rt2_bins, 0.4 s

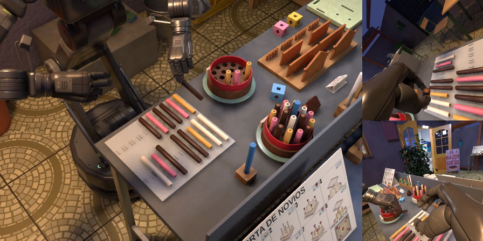R 411 -248 1157, -15 78 -61, 88 39 28, 24, tips 15 27 124, 23 66 126, 7 66 125, -10 40 66, -21 39 60. L 436 19 987, 34 -6 -94, -55 80 -25, 3, tips 16 -34 124, 16 -58 125, 7 -45 63, -11 -43 56, -22 -42 51. Base. Camera 1104 -602 1932, -45 42 -79, 68 73 0

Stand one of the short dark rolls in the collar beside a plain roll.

0 128 128 128 128 128 128 192 128 128 128 128 128 128 128 128 128 128 128 128 128 128 128 152 188 163 88 179 165 255 128 128 128 128 128 128 128 128 128 128 128 128 128 128 128 128 128 128
